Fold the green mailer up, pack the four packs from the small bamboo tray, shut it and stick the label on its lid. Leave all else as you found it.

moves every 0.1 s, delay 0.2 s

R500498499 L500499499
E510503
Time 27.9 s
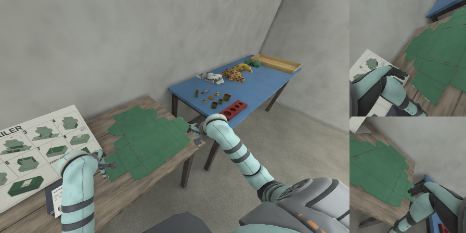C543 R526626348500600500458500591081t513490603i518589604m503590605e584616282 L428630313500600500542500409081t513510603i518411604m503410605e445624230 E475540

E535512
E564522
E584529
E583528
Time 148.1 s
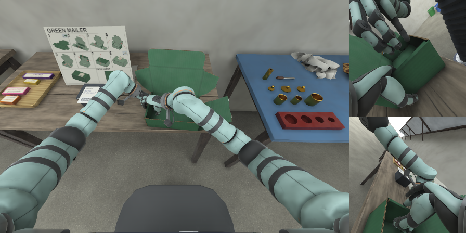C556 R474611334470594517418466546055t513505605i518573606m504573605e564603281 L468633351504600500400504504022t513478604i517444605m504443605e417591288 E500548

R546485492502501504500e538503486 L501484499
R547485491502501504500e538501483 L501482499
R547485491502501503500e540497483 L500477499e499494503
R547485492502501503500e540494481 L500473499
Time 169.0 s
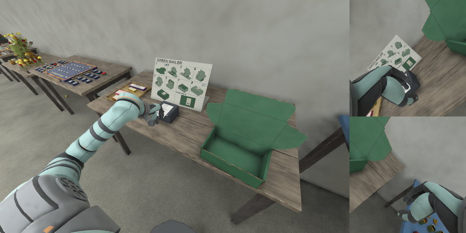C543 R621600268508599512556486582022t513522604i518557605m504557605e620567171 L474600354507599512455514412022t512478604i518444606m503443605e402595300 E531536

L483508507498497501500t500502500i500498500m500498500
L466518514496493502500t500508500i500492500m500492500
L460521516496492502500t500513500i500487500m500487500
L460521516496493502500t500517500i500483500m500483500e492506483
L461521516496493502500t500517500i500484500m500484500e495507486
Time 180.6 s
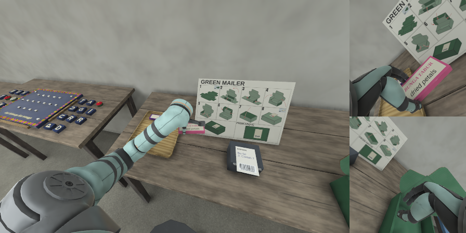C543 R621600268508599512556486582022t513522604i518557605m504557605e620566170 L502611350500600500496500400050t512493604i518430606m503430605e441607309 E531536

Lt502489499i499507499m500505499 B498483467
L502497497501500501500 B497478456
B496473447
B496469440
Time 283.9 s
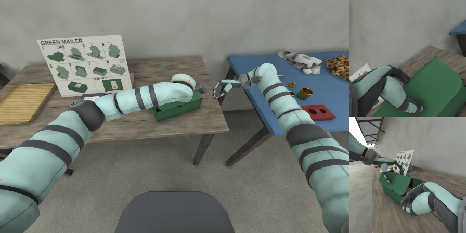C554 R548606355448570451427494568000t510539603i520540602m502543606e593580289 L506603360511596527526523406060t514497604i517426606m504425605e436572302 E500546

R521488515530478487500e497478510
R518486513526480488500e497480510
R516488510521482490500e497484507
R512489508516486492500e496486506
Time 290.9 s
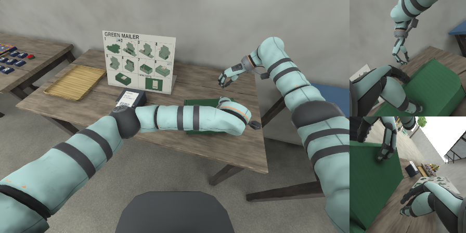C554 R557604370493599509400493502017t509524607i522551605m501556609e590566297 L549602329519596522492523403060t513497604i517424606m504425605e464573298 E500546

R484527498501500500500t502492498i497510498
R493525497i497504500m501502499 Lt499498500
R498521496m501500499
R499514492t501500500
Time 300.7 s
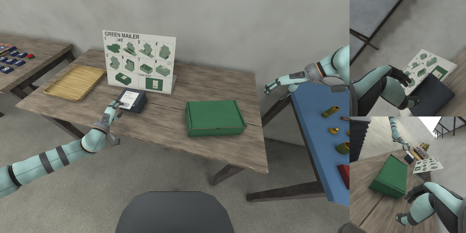C554 R603594344500600500407500538036t513515605i518564605m504564605e624561266 L434619348521556580486583446034t513484604i518437606m504437606e377585250 E500546

L502499506
hold
hold
hold
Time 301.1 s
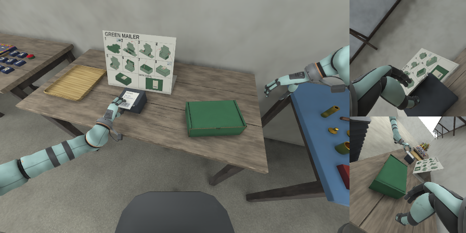C554 R603594344500600500407500538036t513515605i518564605m504564605e624561267 L436620353521556580486583446034t513484604i518437606m504437606e379585254 E500546

hold
Lt500499501i500503500m500503500
Lt500496501i500506500m500506500
Lt500495500
Lt500494500i500506500m500506500
Lt500494500i500506500m499506500
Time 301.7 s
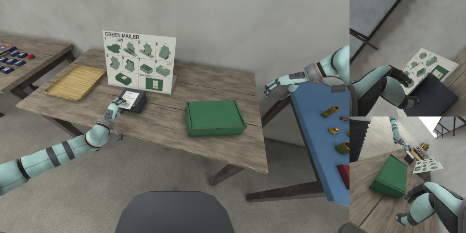C554 R603594344500600500407500538036t513515605i518564605m504564605e624561267 L436620353520556580486583446031t513483605i518439606m504439606e379585254 E500546

Li500506500m499506500
Lt500495500i500506500m500506500
Lt500495500i500507500m500506500
Lt500494500i500507500m500506500
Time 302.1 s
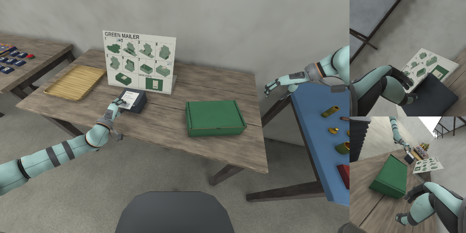C554 R603594344500600500407500538036t513515605i518564605m504564605e624561267 L436620353521556580486583446017t513476605i518447606m503446606e379585254 E500546

Lt500495499i500507499m500506499
Lt500494499i500506499m500507499
Li500502499
Lt500495500m500501499
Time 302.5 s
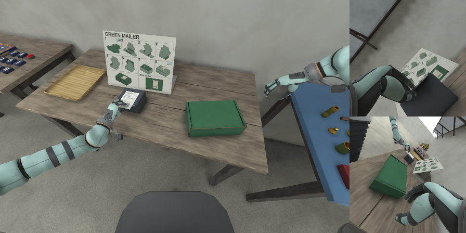C554 R603594344500600500407500538036t513515605i518564605m504564605e624561267 L436620353520556580486583446005t513471605i518454606m503453606e379585254 E500546

Lt500497499i499504499m500502499
Lt501495498i499506498m501503498
Lm501504498
hold
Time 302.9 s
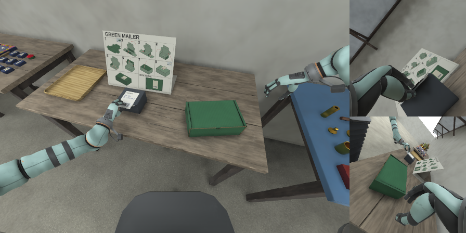C554 R603594344500600500407500538036t513515605i518564605m504564605e624561267 L436619353521556580486583446002t513469605i518455606m503454606e378585254 E500546

hold
L498496494
L497492490i500504499
L496490486t500498499i500505498
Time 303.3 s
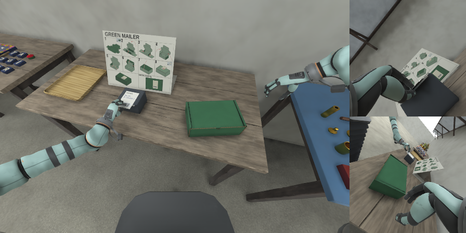C554 R603594344500600500407500538036t513515605i518564605m504564605e624561267 L436619353521556580486583446000t513468604i518456606m504455605e378585254 E500546

L495488482
L495486482
L495484482i499501500
L495483480e488481489
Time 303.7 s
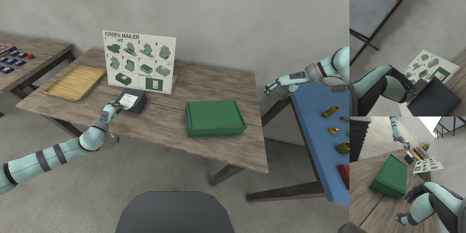C554 R603594344500600500407500538036t513515605i518564605m504564605e624561267 L434615347520556580486583446000t513468604i518458605m504457605e375582250 E500546

L494480477t500497500
L493478474t500497499i500502499
L494480475
L497488485t500496499i500503499
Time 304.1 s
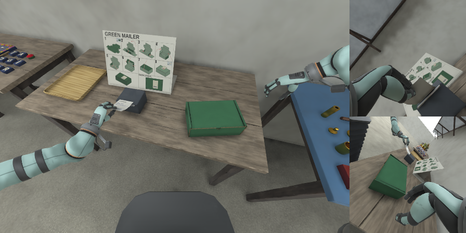C554 R603594344500600500407500538036t513515605i518564605m504564605e624561267 L432607337520556580486583446000t513468604i517457605m504457605e370574244 E500546

L499496495
hold
hold
hold
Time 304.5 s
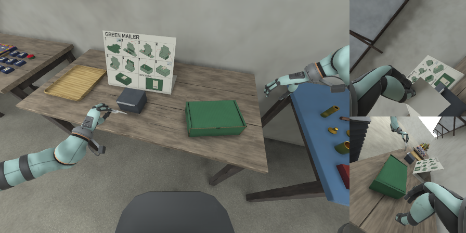C554 R603594345500600500407500538036t513515605i518564605m504564605e624561267 L431603333520556580486583446000t513467604i517458605m504457605e367568240 E500546

hold
L520502494500499500500
L541505490500497500500e514536512
L548507489500496500500e521544515
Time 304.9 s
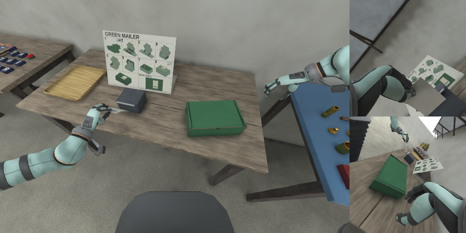C554 R603594344500600500407500538036t513515605i518564605m504564605e624561267 L432604332520556580486583446000t513467604i517458605m504457605e367568240 E500546

L549507489500496500500e527546514
L550503492500497500500e533546516
L549500497500497500500e538543519
L548495505500496500500e543538524
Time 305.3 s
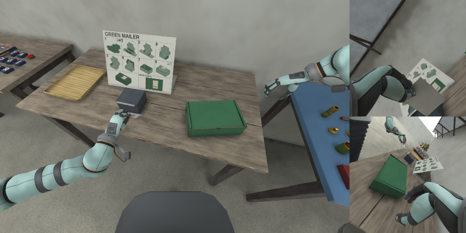C554 R603594344500600500407500538036t513515605i518564605m504564605e624561267 L453607328515556581490583445000t513467604i517458605m504457605e376587245 E500546

L546489512500496500500e547531528
L542485519500496500500e546522530
L538482524500496499500e545514532
L535479527500496499500e544507532
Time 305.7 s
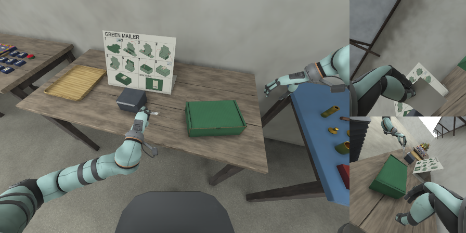C554 R603594344500600500407500538036t513515605i518564605m504564605e624561267 L474604332510556582493583444000t513467604i517458605m504457605e395604255 E500546

L533477528500496500500e544502531
L532477529500497500500e543497530
L532477529500497499500e543492529
L532477529500496499500e544488528
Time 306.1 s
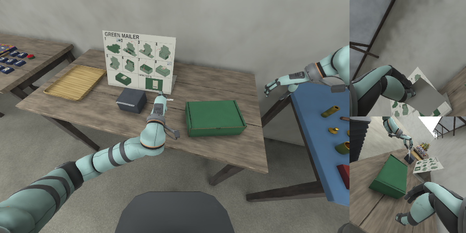C554 R603594344500600500407500538036t513515605i518564605m504564605e623561267 L490596344504556583497583444000t513467604i517458605m504457605e416608269 E500546

L530478527501496500500
L517486516
hold
L497498500500500499500
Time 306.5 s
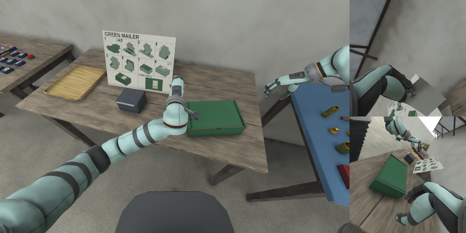C554 R603594344500600500407500538036t513515605i518564605m504564605e623561266 L504587356500556583499583444000t513467604i517458605m504457605e435604281 E500546

hold
B500499500
B498493501
B495481502
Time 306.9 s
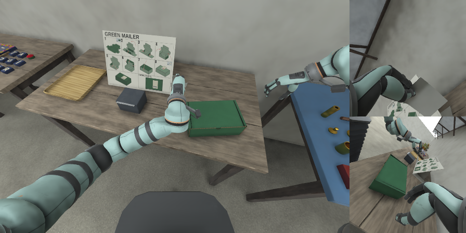C554 R603594344500600500407500538036t513515605i518564605m504564605e624561266 L504587357500556583500583444000t513467604i517458605m504457605e437603282 E500546

B492468504
B490457505
B488448506
B486443507
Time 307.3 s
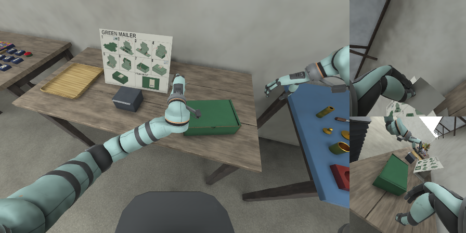C554 R604594344501600500407501538036t513515605i518564605m504564605e623561266 L505587357501556583500583444000t513467604i517458605m504457605e437603282 E500546

B486443507
B487446506
B488452506
B490460505
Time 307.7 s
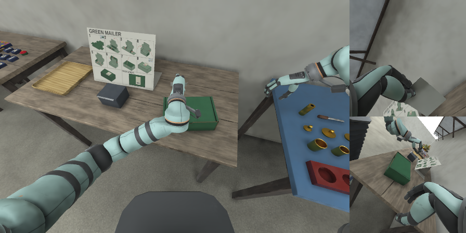C554 R603594344500600500407500538036t513515605i518564605m504564605e620561267 L504587357500556583500583444000t513467604i517458605m504457605e433603283 E500546

B493472503
B496485502
hold
hold
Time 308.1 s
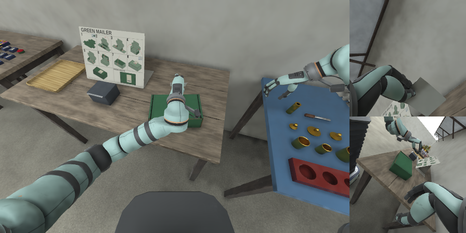C554 R602595345500600500407500538036t513515605i518564605m504564605e620561267 L503587357500556583500583444000t513467604i517458605m504457605e433603282 E500546

hold
hold
hold
hold
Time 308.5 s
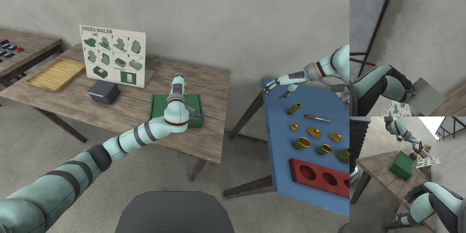C554 R603594344501600500407501538036t513515605i518564605m504564605e624561266 L504587357500556583500583444000t513467604i517458605m504457605e437603281 E500546

hold
hold
R478498503 L499505499500499498500
R460498507500501500500 L501512498500499497500
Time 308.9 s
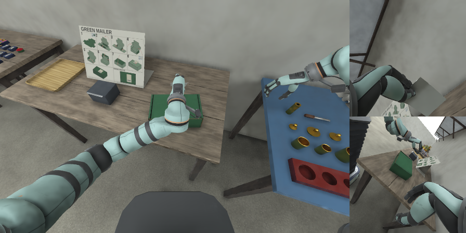C554 R603594344500600500407500538036t513515605i518564605m504564605e623561266 L504587357500556583500583444000t513467604i517458605m504457605e436603282 E500546

R454498508 L501514498500499497500
R453498508501501500500 L500514498500499498500
R453498508 L499513494
R453497508500501501500 L499511490501500499500
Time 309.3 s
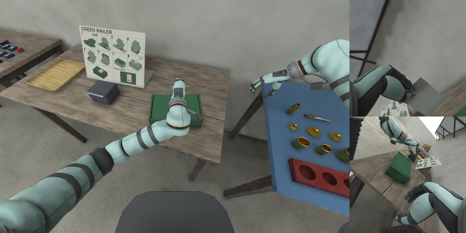C554 R587594348501600500408501539036t513515605i518564605m504564605e621563270 L505592357501556583504583444000t513467604i517458605m504457605e438605280 E500546

R453498508500502501500 L499509488
R454500508 L499509488
R454502508 L499510489e498504495
R454504508 L500509489e498503496
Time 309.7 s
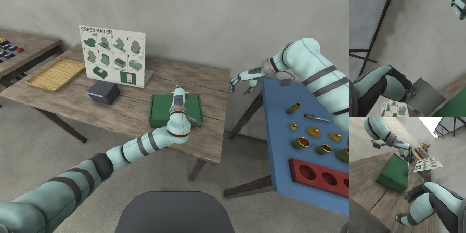C554 R566594352500600500409501541036t513515605i518564605m504564605e615565278 L505598353501555583505583445000t513467604i517458605m504457605e437608276 E500546

R455507507 L500510489
R455510507 L499510489
R455511507 L499509489499500500500
R456511507 L499509491
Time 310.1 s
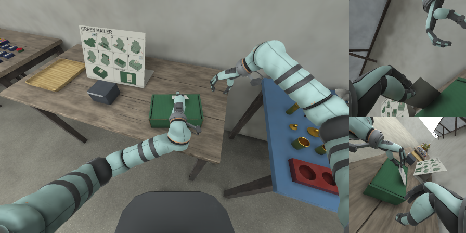C554 R549597355500600500409501541036t513515605i518564605m504564605e605568286 L505602349501555583505583445000t513467604i517458605m504457605e436610273 E500546

R456512507501501500500 L499510492499500500500
R459511506 L499510492499500500500
R474505503 L499511492498500500500
L500511492498500500500
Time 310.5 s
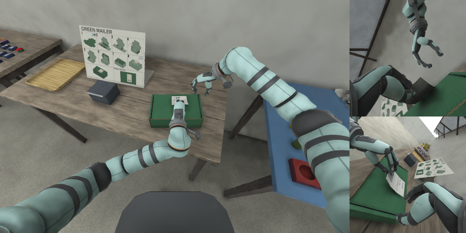C554 R527603359500600500409501541036t513515605i518564605m504564605e593572293 L505608344501557582505582443000t513467604i517458605m504457605e436612269 E500546

L500510493498500500500
R498500499 L500507495498500500500e499500499
R481505499 L500503497t501495498m499501500e500499502
R465510499
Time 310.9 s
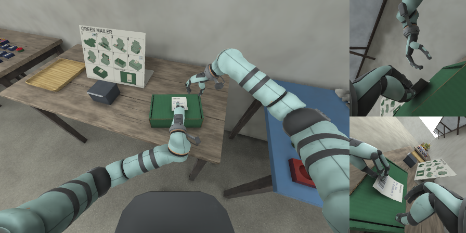C554 R523605360500600500409500542036t513515605i518564605m504564605e588573295 L505613342501559580505580441000t513468604i517458605m504457605e436614266 E500546

R464511499
R470510498
R480512498
R490513498
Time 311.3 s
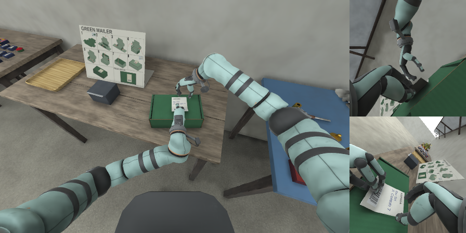C554 R510609360500600500409500542036t513515605i518564605m504564605e580574298 L505614341501560580505580440000t513467604i517458605m503457605e436614266 E500546

R496513498
R499512499
R500506499
R500502498
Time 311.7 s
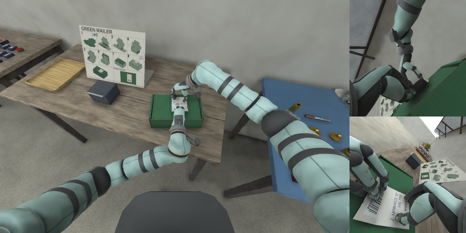C554 R505616360500600500409500542036t513515605i518564605m504564605e575577298 L505614341501560580505580440000t513467604i517458605m503457605e436614266 E500546

hold
hold
Lt500497499
Rt500501500m500500501 Lt500499500i500501500m500501500
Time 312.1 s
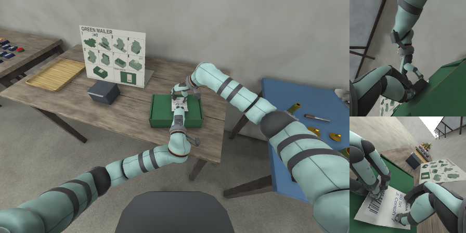C554 R505616360500600500409500542036t512515605i518563605m504564605e575578298 L505614342501560580505580440000t513467604i517458605m503457605e436614267 E500546

Lt500501500i500499500m500499500
Lt500501500i500498500m500498500
Lt500502500i500497500m500497500
Rm500501501 Lt500503500i500497500m500497500
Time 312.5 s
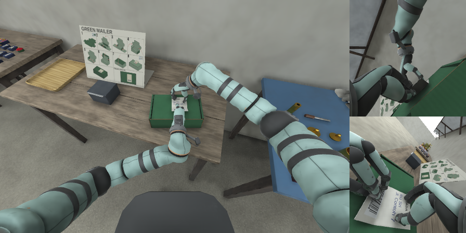C554 R505616360500600501409500542036t512514605i518563605m504563605e575578298 L505614342501560580505580440000t513468604i517457605m503456605e436614267 E500546

Lt500506500i500492500m500493500
Lt500508500i500491500m500492500
Lt500508500
Rt501502499i501501500 Lt500507500
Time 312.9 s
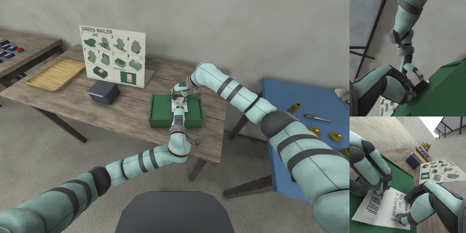C554 R505616360500600501409500542036t512514605i518563605m504563605e575578298 L505614342501560580505580440009t513473604i517452605m503451605e436614267 E500546

L500498498499500500500t500505500
Ri501502500 L500494497493500500500m501500500
Rt500499500 L500491495487500500500
Ri500502500m499503501 L500491493483500500500
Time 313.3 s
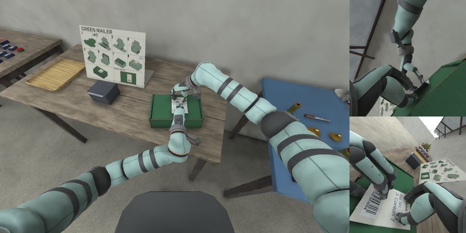C554 R505616360500600501409499542034t513516604i518563605m504563605e575578298 L505614342501561579505579439019t513478604i517446605m503446605e436614267 E500546

L500494491482500500500t500501500
Rm499504502 L500497488484500499500t500499500e513503494
Ri499501501m499504502 L500499488486500500500t500496500e512502494
Rm499504502 L500499491490500500500t500494500e510502495
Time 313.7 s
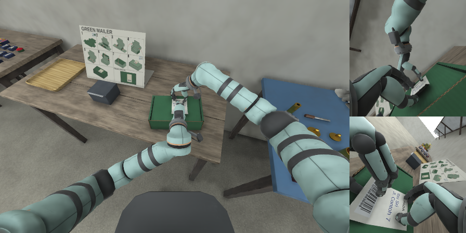C554 R505616360500600501409499541035t513515604i519564605m503562605e575578298 L505612338501579561505561421022t512481604i517446605m504446605e440615265 E500546

Rm500505502 L499498493494500500500
Ri499500500 L499498494495499500500
L497496494495499500500
Rm500506501 L482491494496500500500
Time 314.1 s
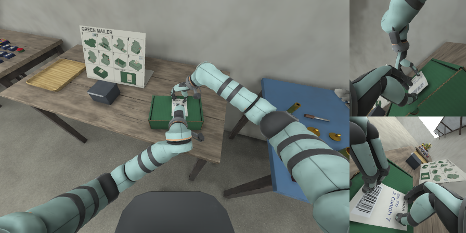C554 R505616360500600501409499541035t513515604i518564606m503562605e575578298 L505612334501587550505550413017t513476604i517446605m504446605e444616262 E500546

L466486495496500500500
R500502500 L459484498496500500500e476500501
R500501500 L459483501497500500500e468494511
R500497500m499505501 L459482503497500500500e472494510
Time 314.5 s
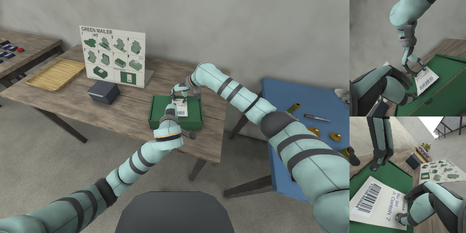C554 R505616360499600501409499542036t513515604i517564606m504563605e575578298 L495608332502590544505544410016t513475604i517446605m504446605e442618259 E500546

R500492498i500499499 L460481503496499500500e481496504
R500492486i500499500 L460481503496499501500
R501495474m500498500 L461481502497500501500
R501501478m501496499 L461481501497500500500
